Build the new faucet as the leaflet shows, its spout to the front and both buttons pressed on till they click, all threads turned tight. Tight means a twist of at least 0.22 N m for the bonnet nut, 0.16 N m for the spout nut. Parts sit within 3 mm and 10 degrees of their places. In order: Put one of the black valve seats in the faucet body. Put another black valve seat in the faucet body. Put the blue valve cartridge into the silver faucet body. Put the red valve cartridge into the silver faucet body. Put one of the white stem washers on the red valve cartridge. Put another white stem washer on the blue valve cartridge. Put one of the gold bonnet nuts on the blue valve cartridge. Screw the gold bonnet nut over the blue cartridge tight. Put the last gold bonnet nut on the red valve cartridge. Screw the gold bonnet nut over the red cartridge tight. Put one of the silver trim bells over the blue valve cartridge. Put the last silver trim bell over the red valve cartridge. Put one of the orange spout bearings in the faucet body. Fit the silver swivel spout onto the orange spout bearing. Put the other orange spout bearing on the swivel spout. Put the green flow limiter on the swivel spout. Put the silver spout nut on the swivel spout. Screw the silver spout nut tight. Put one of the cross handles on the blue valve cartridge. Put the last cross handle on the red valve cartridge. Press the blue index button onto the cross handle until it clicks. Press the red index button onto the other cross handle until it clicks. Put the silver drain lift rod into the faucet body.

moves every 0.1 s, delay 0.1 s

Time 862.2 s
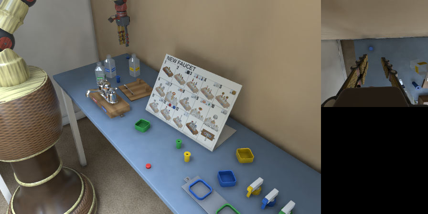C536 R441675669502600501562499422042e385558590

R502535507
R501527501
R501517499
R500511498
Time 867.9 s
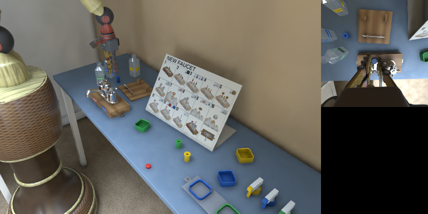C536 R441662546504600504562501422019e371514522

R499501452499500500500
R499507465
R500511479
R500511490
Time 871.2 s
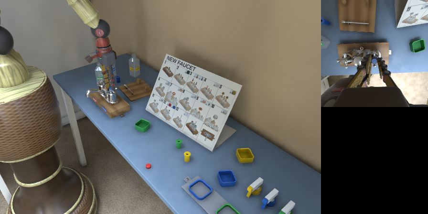C536 R440669525505600503562499421019e374516515

hold
hold
hold
hold
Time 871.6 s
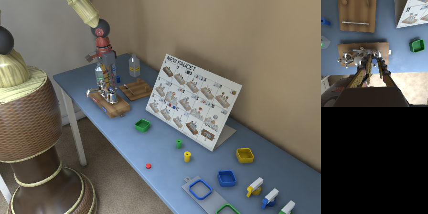C536 R440668525505600503562499422019e373516515

R499501500
R499503500500500500510
R499503500500500500507
hold
hold
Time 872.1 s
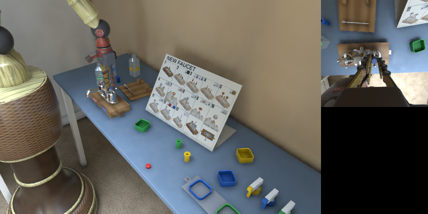C536 R440669525505600503562499421019e374516515

hold
hold
hold
hold
hold
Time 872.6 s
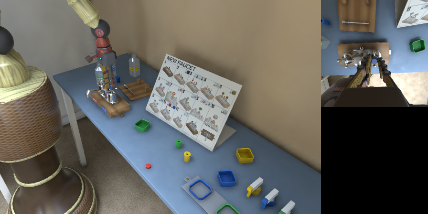C536 R440669525505600503562499421020e374516515

hold
R498497499
R499489497
R502481493500500500516
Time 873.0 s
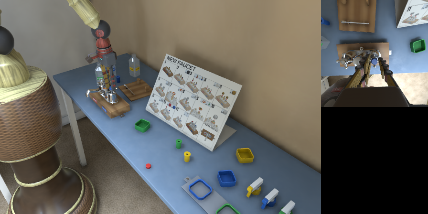C536 R441669525505600503562500422026e374516515

R509479481
R515484468
R521494456
R524502451499500501500
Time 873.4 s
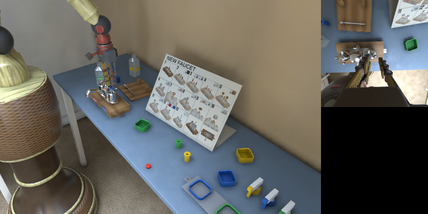C536 R444663518505600503562500422026e372514512

R525509448
R525511449
R524512449499500500500
R524511449498500500500
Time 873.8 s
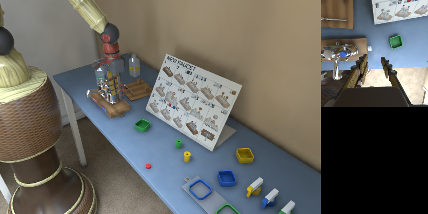C536 R454665498503600503562501422042e381519503

R524511449
R524511450498500500500
R524512450
R525512450499500500500
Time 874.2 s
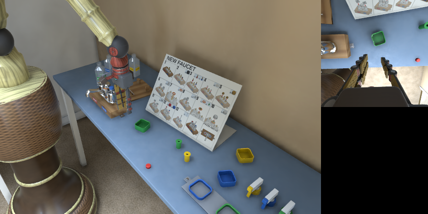C536 R464670477502600502562500422042e391526494

R525512449499500500500
R525511449
R524512449498500500500
R524511450
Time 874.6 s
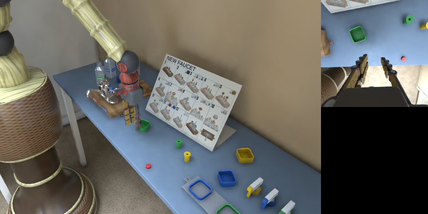C536 R475676457501600502562501422042e400536482

R524514451498500500500
R524517453498500500500
R519523459
R515525469499500500500
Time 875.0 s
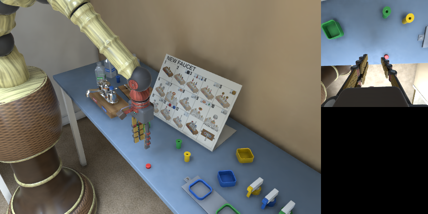C536 R485682437500600501562501422042e409548472

R508522481
R504518491
R500512498
R499508500
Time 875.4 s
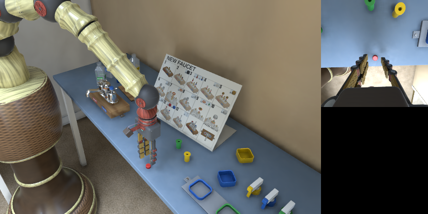C536 R489691427500600501562501422042e414559466

hold
hold
hold
hold
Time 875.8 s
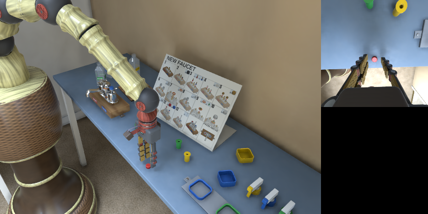C536 R489694427500600500562500422042e414561465

R498504499500500500489
R497509498
R497512498
R498509499
R498505500
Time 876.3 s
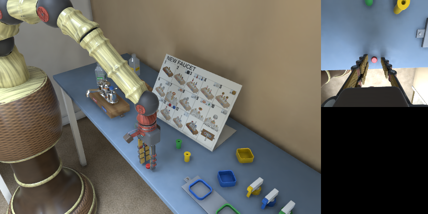C536 R489697426500600500562500422038e415563464

hold
hold
R498498501500500500481
hold
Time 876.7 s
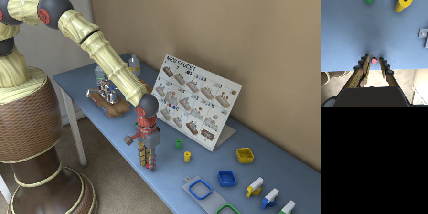C536 R489699426500600500562500422031e415564464

hold
R499498500
hold
hold
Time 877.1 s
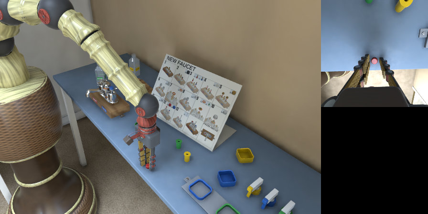C536 R489699426500600500562500422030e415564464

hold
hold
hold
hold
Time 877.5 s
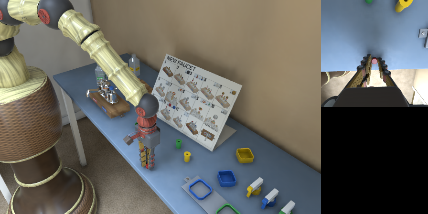C536 R489699426500600500562500422019e415564464

R499496500500500500490
R498488501
R497478504
R491467513
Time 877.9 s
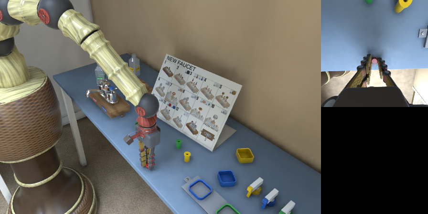C536 R489698426500600500562500422019e415563464

R485461524
R479462536
R476468544
R472477549
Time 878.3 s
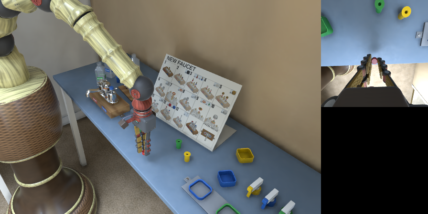C536 R484684435501600500562499422019e409549471

R472482550
R471485551
R471486551
R470486552
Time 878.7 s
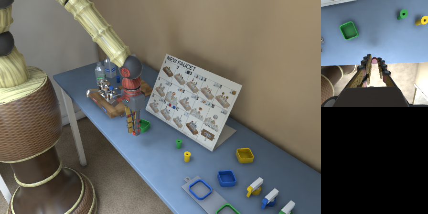C536 R474677455500600499562499422019e401536482

R470486552501500500500
R470486552
R470487552
R470487552
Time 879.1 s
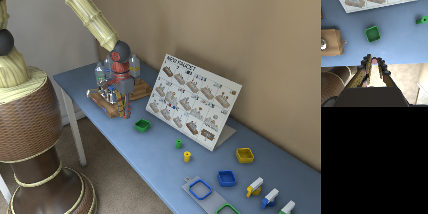C536 R462672476501600499562499422019e391526494

R471487552
R471486552
R471486552
R471486551
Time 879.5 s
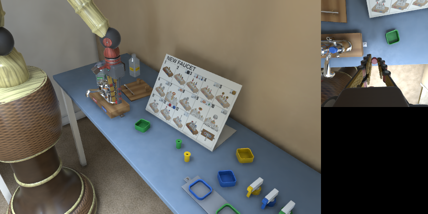C536 R451667496501600499562499422019e381519504

R471487551
R471487552
R471487552
R471488552
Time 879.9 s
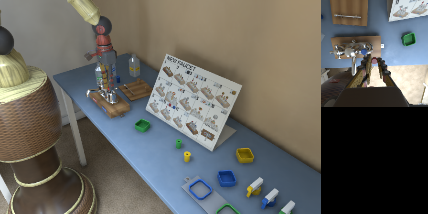C536 R440662517501600499562499422019e371514512

R471491552
R473498548
R477506540
R485513527
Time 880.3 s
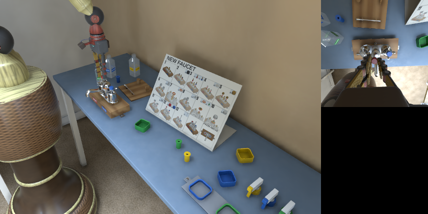C536 R429659537501600499562499422019e362511519

R492515514
R498513505502500500500
R499509501
hold
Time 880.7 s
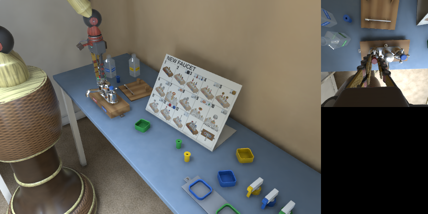C536 R425665545500600500562500422019e365513523

R499500499
hold
hold
hold
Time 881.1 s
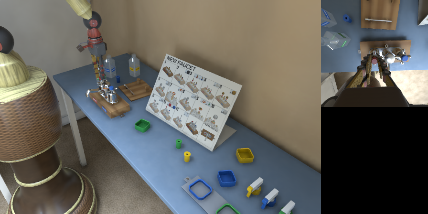C536 R424667545500600501562501422019e365513523

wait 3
R500501499
R501504499
R500505499
R500505499
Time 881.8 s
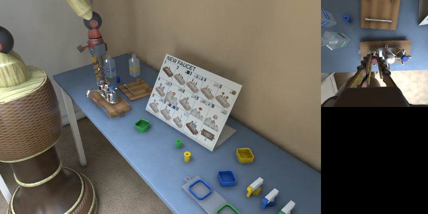C536 R425668545500600501562501422019e366514523

R499505499
R499508499
R500511500
R499511499
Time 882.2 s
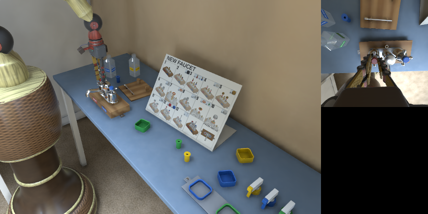C536 R425669545500600501562501422019e368515524

R499512499
hold
R499508499
R499503499
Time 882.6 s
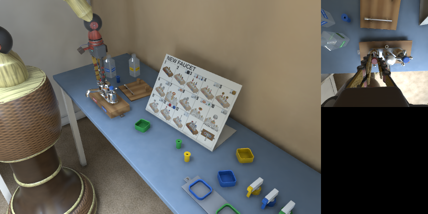C536 R425669545500600501562500422018e368515524

R499499499
R499495499
hold
R499495499
